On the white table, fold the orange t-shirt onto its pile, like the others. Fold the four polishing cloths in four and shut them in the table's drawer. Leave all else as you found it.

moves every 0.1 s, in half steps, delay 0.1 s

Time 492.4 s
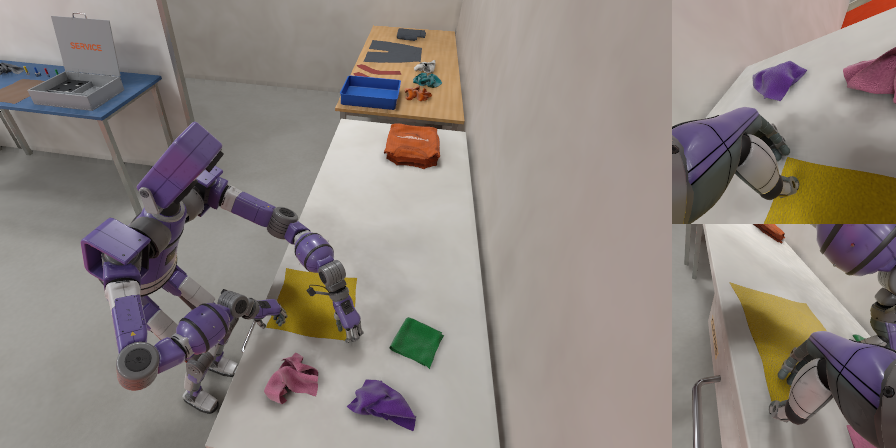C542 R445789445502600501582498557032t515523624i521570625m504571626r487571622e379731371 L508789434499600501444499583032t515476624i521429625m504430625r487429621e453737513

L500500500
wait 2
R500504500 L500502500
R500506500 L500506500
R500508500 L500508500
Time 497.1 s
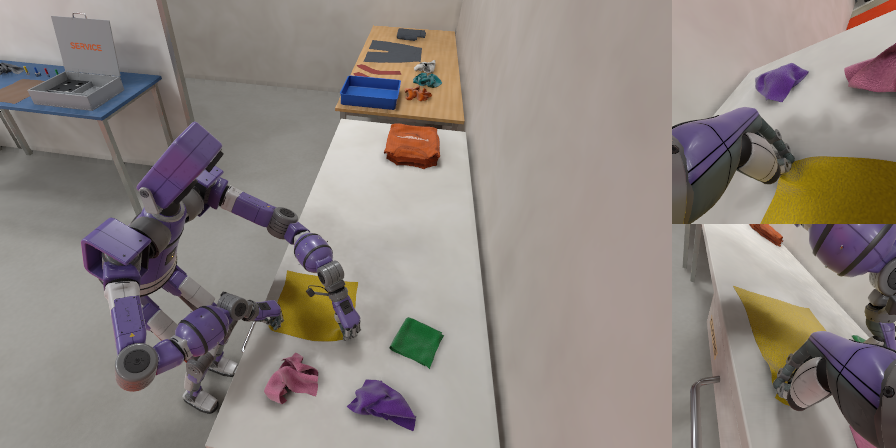C542 R445790445504600503582495557000t515548621i522552625m505552624r487550622e378732371 L509790433503600497444504583000t515453623i522445626m504450625r487452621e452739516

Ri497482491m500492496r500499500 Lt500499501i499507499
Rt504525486r500499500 Li500508498
Lt501494497i499508497m501504498
Lt503478491i498518493m501508496
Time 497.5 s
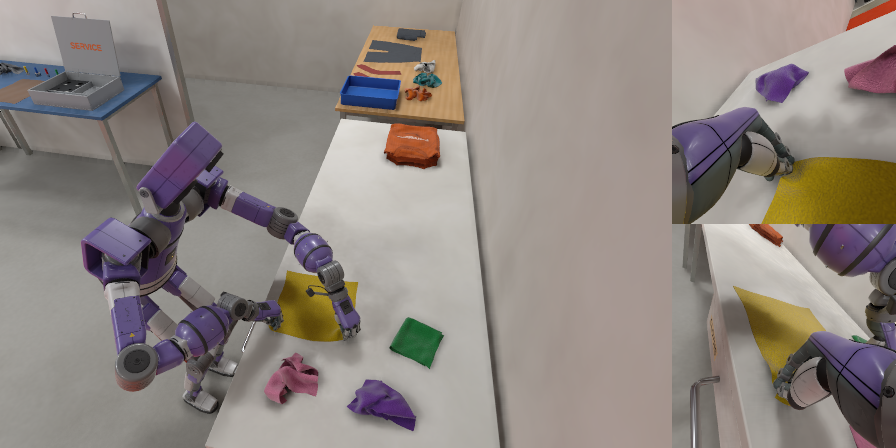C542 R445790445504600503582495557000t515548621i522553625m504552624r487549622e378732371 L509790433503600497444504583000t515454625i522446627m504452626r487453621e452739516

Lt504466482i496525489m501512493
Lt505465481i496526488m501512493
Lt505466481
hold
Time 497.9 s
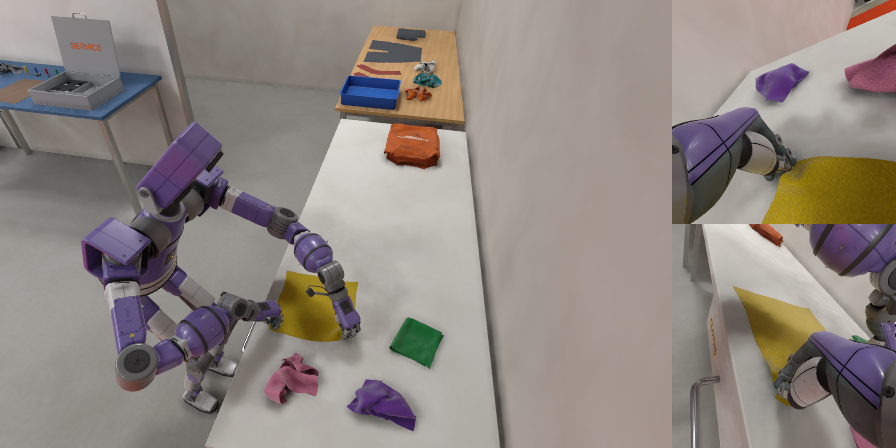C542 R445790445504600503582495557000t515548621i522553625m504552624r487549622e378732371 L509790433503600497444504583000t514450623i522449626m504453626r487453621e452739516

hold
Ri498481491
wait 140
R502500499 L500500500
R502496499499500503500t504518490i499486493m500496498r500503500 L500496500t505475487i497518492m500506496r500496501
R500488500497500503500t502498499i500501499m500508501r500508500 L500490500503500501500t502499497i499500498m500492499r500488501
R500482500497500503500t501478503i500511500m500517501r500518500 L500484500503500503500t502519501i500484500m499477502r500479501
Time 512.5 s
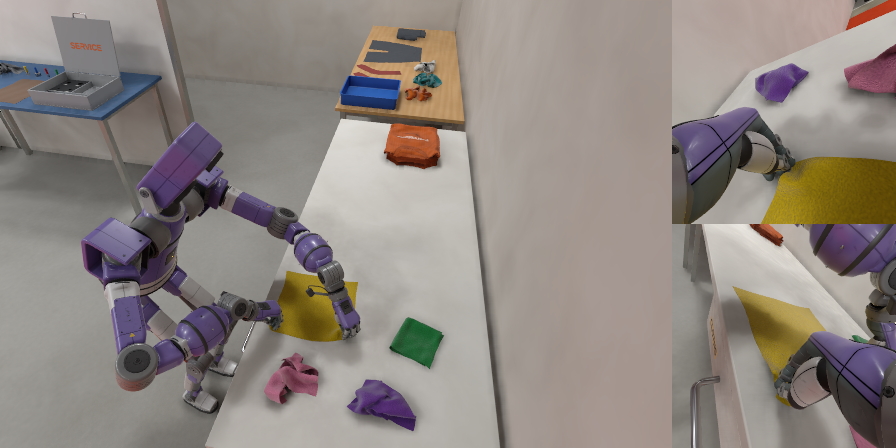C542 R445789445503600502582497557000t514548621i520554625m504551624r487550622e378731371 L509789433502600497444504583000t514450623i522449626m503452625r487451622e452738516

R501482502497502503500t501473504i501516501m500517502r500521500 L500482500503500503500t502527502i500481500m500481501r500476501
R503486501497502503500i500516500m500515501 L500486500i500486500m500482501r500485499
R505488502i500510500 L498488505t500516501i499490500m501492499
R508490505i500504500 L495490508
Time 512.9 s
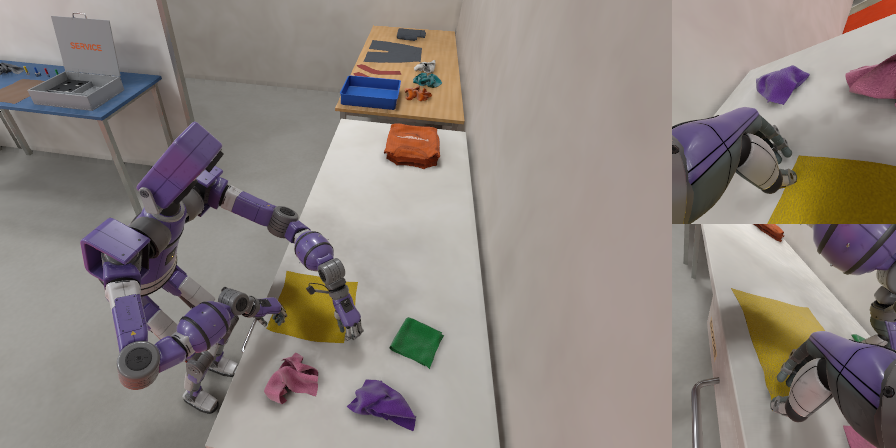C542 R446786445500600500583500556031t515524624i521570625m504570625r487571622e380730371 L509786433501600499444501583028t516474625i522431626m503431626r487428622e453737516

R512492508 L492492512
R514494510t500499500 L488494515
R511496507 L490498514
R507498506 L495498508
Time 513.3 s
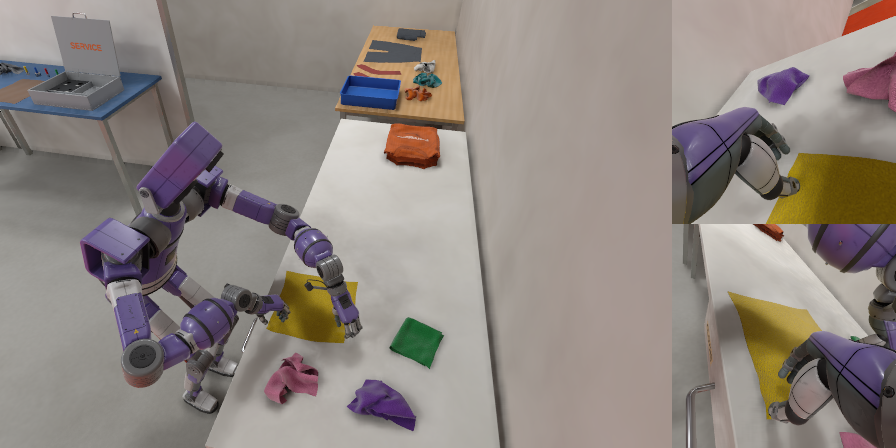C542 R448784446500600500583500556036t515522624i521572626m504573625r487573622e383729373 L507784436501600499444501583035t515478625i521428626m504428626r487428621e454737520

L497500503
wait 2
R500500500
hold
R502500499 L495500498
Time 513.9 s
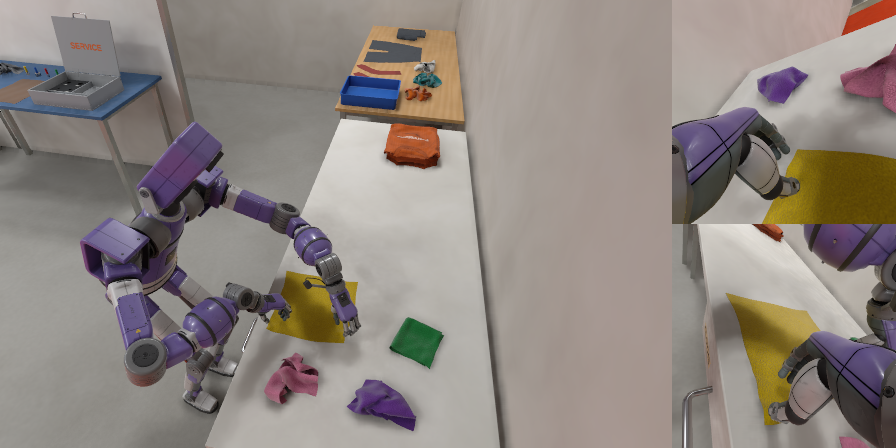C542 R449784447500600500583500556036t515521624i521572626m504573625r487573622e384729373 L506784437501600499444501583036t515478625i521427626m504428626r487428621e454738521

R501502497 L489502498
R500504496501500502500 L482506496
R500510496 L479508495
R501516497 L483514495501500502500
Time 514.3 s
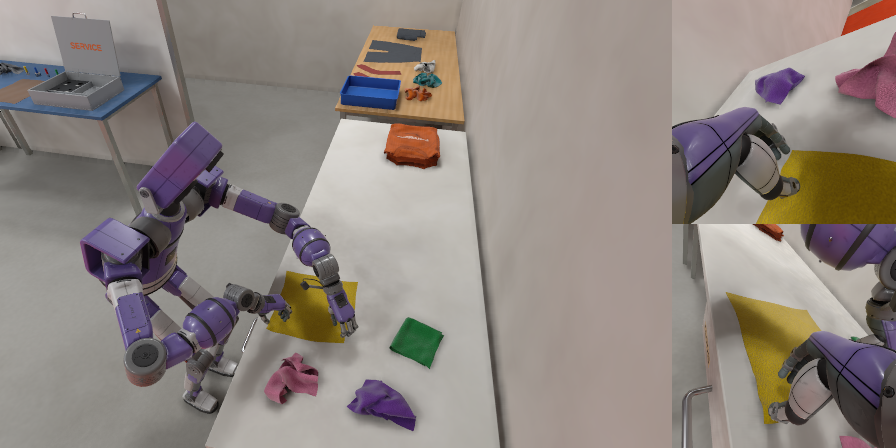C542 R449785446500600500583500556036t515521624i521572626m504573625r487573622e383730373 L503785436501600499444501583036t515478625i521427626m504428626r487427621e453739522

R499520498500498500500 L494518500
R498516501 L498518501
R500512500 L500514500
hold
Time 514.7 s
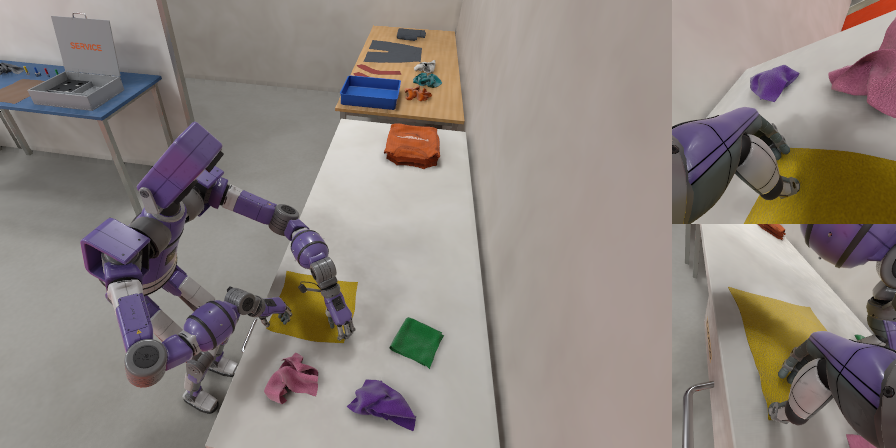C542 R449789446499600500582500557036t515521624i521572626m504573625r487573622e383731373 L502789436500600499444501583036t515478625i521427626m504428626r487427621e453741522

hold
R500500500
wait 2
R500504500 L500502500
R500506500 L500506500
R500508500 L500508500
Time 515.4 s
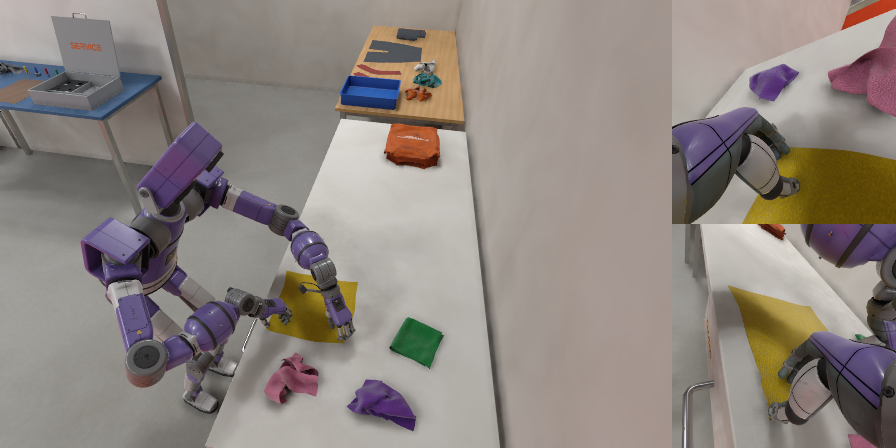C542 R449789446500600500582500557036t515521624i521572626m504573625r487573622e383732373 L502789436500600499444501583036t515478625i521427626m504428626r487427621e452741522

R500508500 L500506500
R500508500 L500508500
R499510498
Li500500499
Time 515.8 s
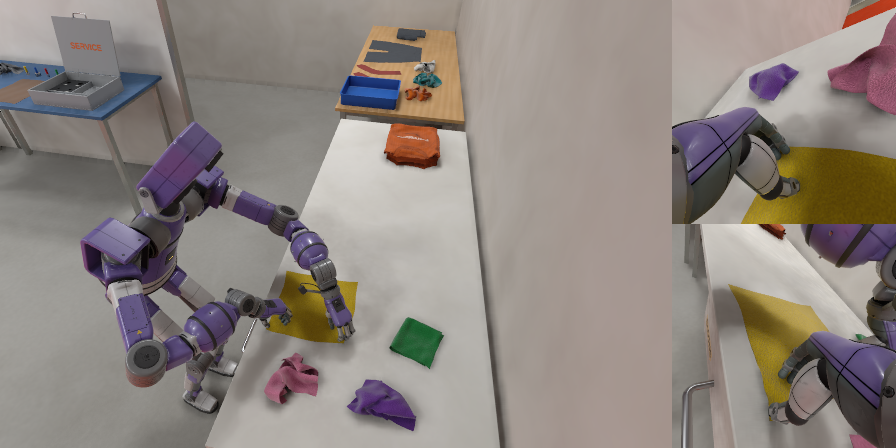C542 R449790446500600500582500557036t515521624i521572625m504572625r487573622e383732374 L502790436500600499444501583036t515478625i521428625m504428626r487427621e452741521

R499508498 Lt500500499
Lm500500499
L500508500
Rt500501500 L500508500t499500500
Lt500497500r500504500
Rt500503500i500497500m500498500r500497500 Lt500491499i500503500m500502500
Rt500505500i500495500m500495500r500494500 Lt501486498i500506500m500504500
L500508500t501489498m500503500r500502500
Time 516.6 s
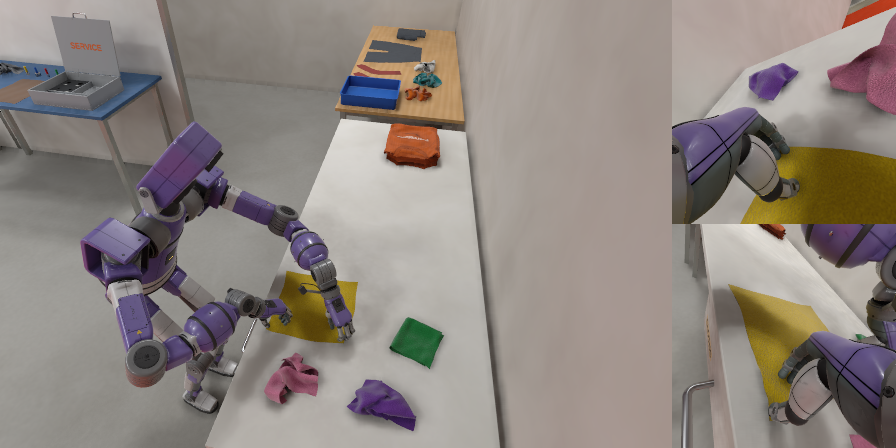C542 R449790446500600500582500557035t515521624i521571625m504572625r487571622e383732374 L502790436500600499444501583032t515475624i521429625m504429624r487431621e452741521

Rt500505500i500494500m500495500r500494500 L500508500499500498500t501493499i500505500m500504500r500503500
Rt500505500i500495500m500495500 L499510503t500496500i500504500m500504500r500504500
Li500504499r500504500
Rt500505500 Li500504499m500503500r500504500
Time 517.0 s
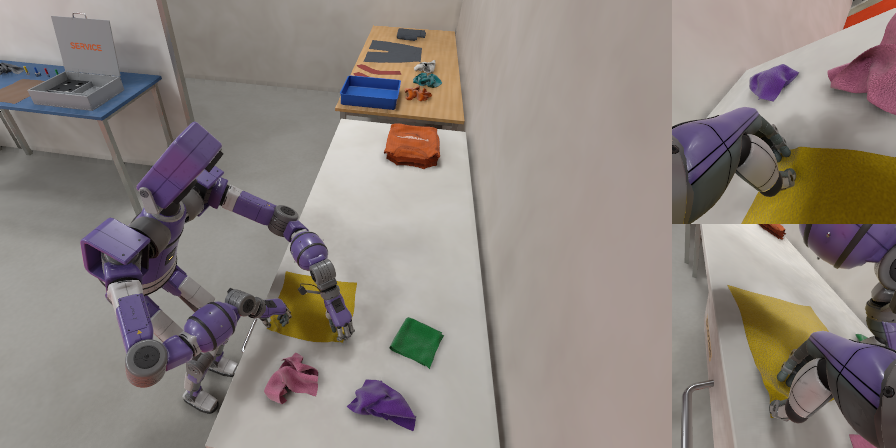C542 R449790446500600500582500557025t515525624i521565626m504565625r487565622e383732374 L502790436502600498444503583017t516465622i521434625m504434624r487434621e452742522

Rt500503499i500498499r500496500 Lt500498500i500504500m500503500r500504500
Rt501507499i500495499m500499500r500494500 Li500503500
Rt501510497i500493498m500497499 Lt500498499m500502500r500502500
Lt500497499i500503499m500502500r500502500
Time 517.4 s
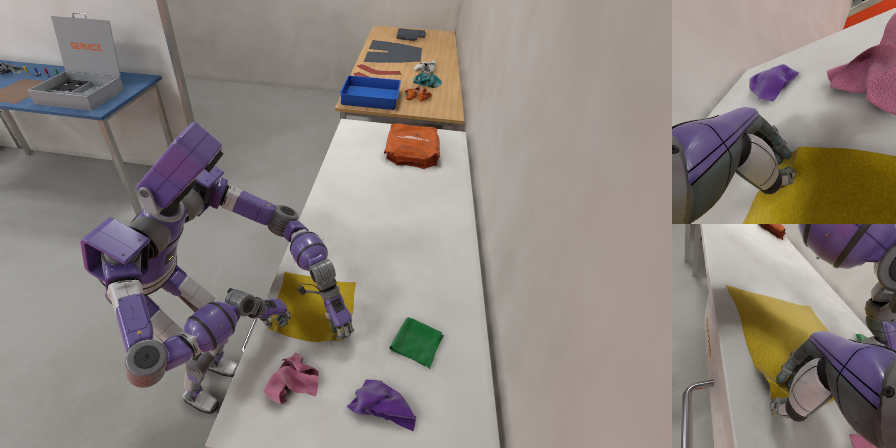C542 R449790446500600500582500557018t515530624i521562625m504563625r487560622e383732374 L502790436502600498444502583011t516464622i521437624m504437624r487439621e452742522

Rt501507498i500496499r500498500 Lm500502500
Li500502500
Lr500501500
Rt500503500i500497500m500499501 Lt500497499i500502500m500501500
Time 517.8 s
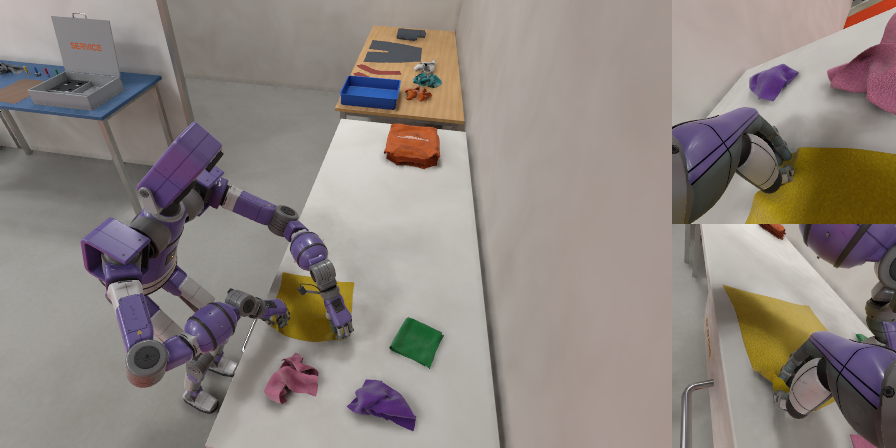C542 R449790446500600500582500557006t516538622i521557624m504561624r487557622e383732374 L502790436502600498444502583007t516461622i521440624m504439624r487440621e452742522

R497506499500500500500t501513495i499492497m500495499r500499500 L499510503500500500500t501486495i499509498m500505499r500501500
R497508499501500497500t503524489i499485494m500492497 L499510503497500499500t503476488i499515494m500508497r500501500
Rt503524488i499485493m500491497r500498500 Lt503478489i499514494m500508497r500502500
R499508498m500494498 Lt503483491i500513495m500506498r500503500
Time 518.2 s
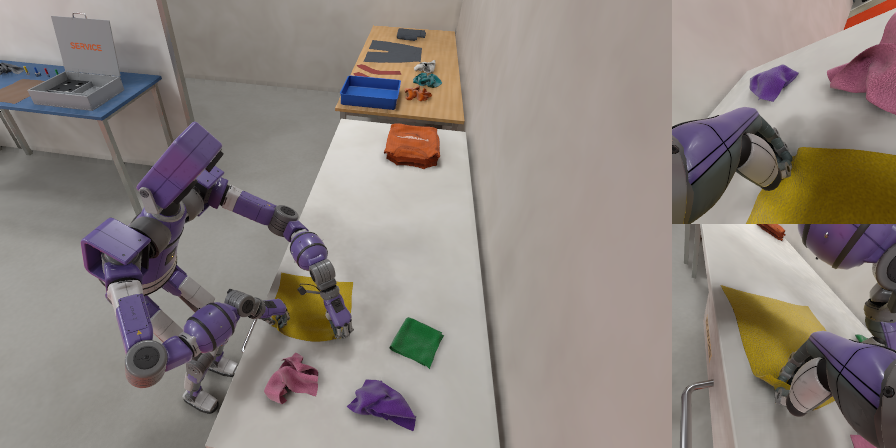C542 R449790446502600501582498557000t516542621i520555623m504556623r487556622e382733373 L502791436502600496444504583000t515451618i520444623m504445622r487441621e452742523

R499510498500500500500t503523488i500483493m500494498r500498500 L501510504500500500500
Rr500498500 L501510504499500498500t504484492i499514494m501504499r500502500
Rt503524488m501494498r500498500 Lt504484492i498515494m501505499r500502500
R498508501501500502500i494485494m501494498r500498500 L499512503t504484492r500502500
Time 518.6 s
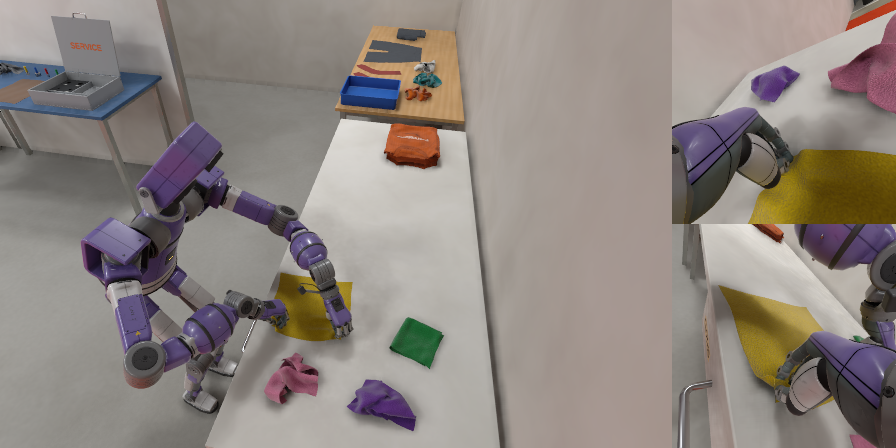C542 R449790446503600501582497557000t517544620i527552623m504554623r487554622e382733373 L502791436503600495444506583000t515449618i521444623m504447622r487444621e452743524

Rt502524488r500498500 Lt504483491i500516494m500506498r500502500
R502502499500500500500m500494497r500498500 L502502499500500500500t500510506i501498502m499499502r500504500
Rt504524487i497483492m500493497r500498500 Lt500509506i501500501m499501502r500505500
Ri498481492 Lt500508505i500502501r500505500
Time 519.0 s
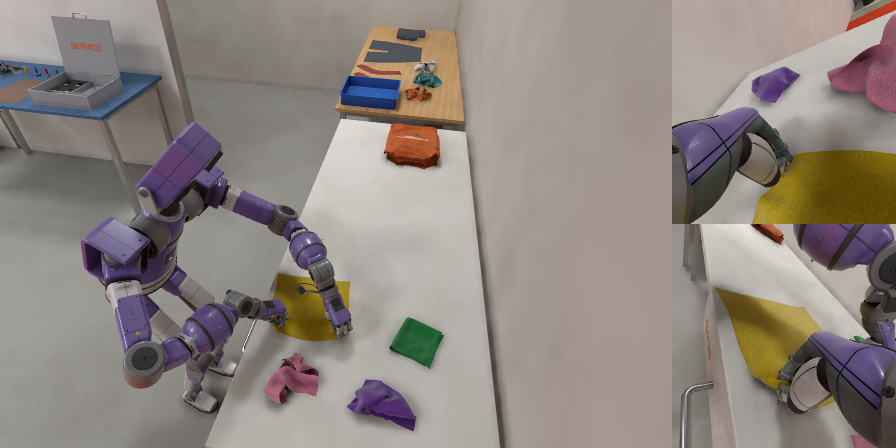C542 R449790446503600502582497557000t514545621i521554624m504553623r487552622e382733373 L502790436504600495444506583000t515452621i521443625m504447624r487447621e452743524

Rt505525487m501492497 Lt500502503i500503501m500503501r500505500
Rr500499500 Lt500498501i500504501m500504501
Ri497481491r500498500 Lt500497501i500505500m500505501
Rt505526486m501491496 Lt500497500i500507499m500505500
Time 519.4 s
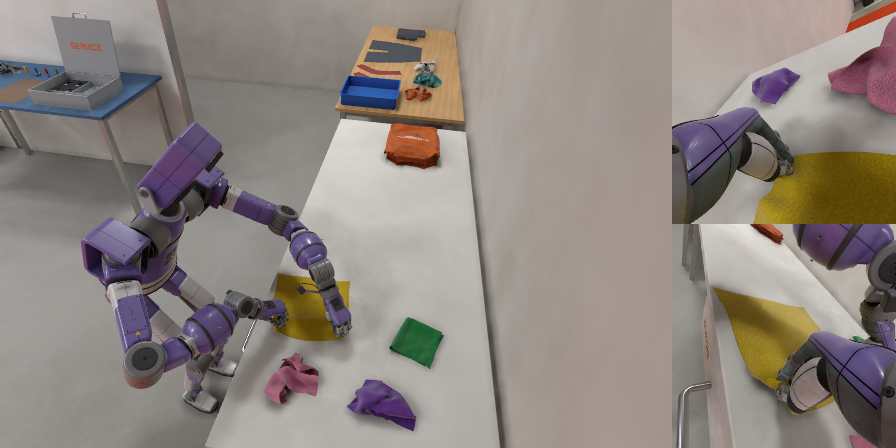C542 R449790446503600502582496557000t515544621i522553625m504553624r487550622e382733373 L502790435504600495444507583000t515456625i521446626m504450626r487453622e452743524

Lt501492497i499507497m501503498
Rt505527486 Lt503475490i498517493m501508496
Lt505463481i497522489m502511493
Lt506460479i497523489m501512494
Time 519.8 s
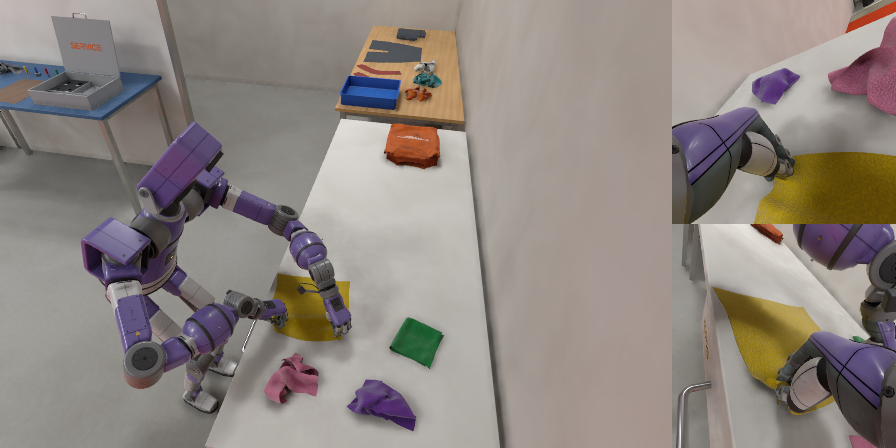C542 R449790446503600502582496557000t515544622i523553625m505553624r487549622e382733373 L502790435504600495444506583000t514456625i521450625m504453625r487453621e452743524

Ri497480491
hold
Rm500490495r500499500 Lm501510494
Rt505527485i498479490
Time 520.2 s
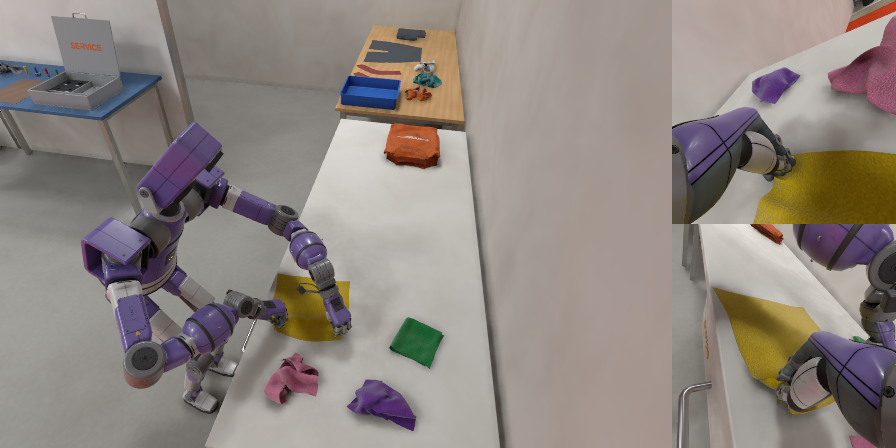C542 R449790446503600502582496557000t514544622i521554625m505553624r487549622e382733373 L502790435504600495444506583000t515452624i523449626m505454625r487453621e452743524

hold
Rt505528485 Li496523488
Ri497479490
hold
hold
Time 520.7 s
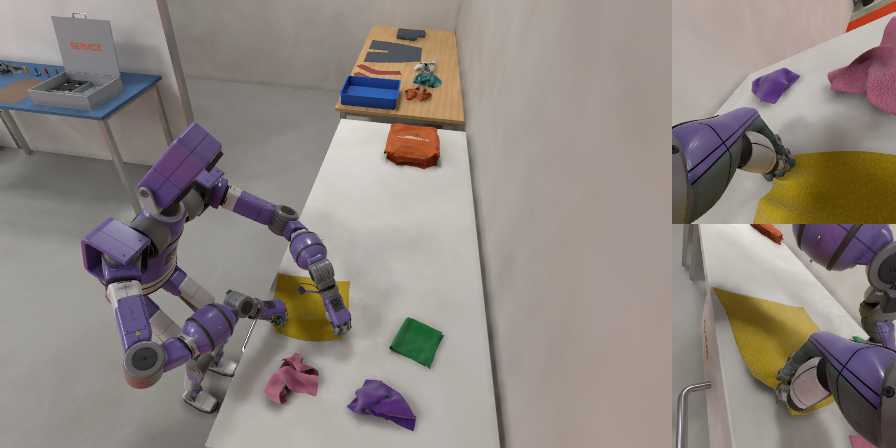C542 R449790446503600502582496557000t515544622i522553625m504553624r487547622e382733373 L502790435504600495444506583000t513451624i522450626m503454625r487453621e452743524

hold
Rm500490495r500499500
hold
hold
hold
hold
Ri497478489
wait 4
Ri497478490
Li497522489r500499500
L501502502t505480490i498513494m501502497r500493501
Rt505529484i498478489m502490495 L501498502503500503500t503506499i500492500m500487501r500486501
L502490499t502524501i500485500m500477502r499480501
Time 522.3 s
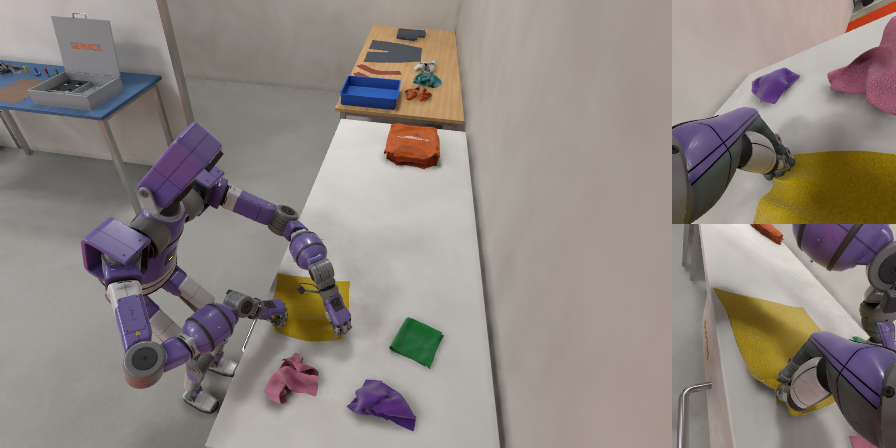C542 R449790446503600502582496557000t514544622i521553626m504552624r487547622e382733373 L502790436503600496444505583000t514450623i523447626m503451624r487447622e452742523

L501484497506500504500t501526501i499480499m501478501r500480500
R499506498m500490495 L500484500506498504500t500524502i499485500m501484501r501487499
L501486502m501493499r501493499
L498488505503500501500t500505500
